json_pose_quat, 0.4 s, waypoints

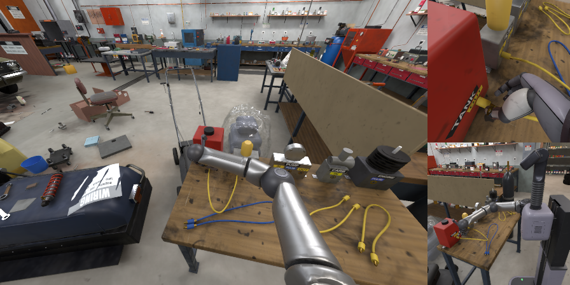R 615 -118 70, 65 5 -76, -41 -82 -40, 14, tips 12 21 104, 12 59 105, 6 36 61, -8 34 55. Base. Camera 135 -20 613, 75 -17 -64, -22 -98 0
{"arm": {"position": [0.615, -0.118, 0.070], "rotation": [0.126, -0.896, 0.274, -0.325], "gripper": 0.014, "thumb": [0.012, 0.021, 0.104], "index": [0.012, 0.059, 0.105], "middle": [0.006, 0.036, 0.061], "ring": [-0.008, 0.034, 0.055]}, "base": [0.000, 0.000, 0.000]}

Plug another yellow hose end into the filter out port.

{"arm": {"position": [0.526, -0.262, 0.091], "rotation": [0.024, -0.861, 0.372, -0.346], "thumb": [0.012, 0.020, 0.104], "index": [0.012, 0.058, 0.105]}}
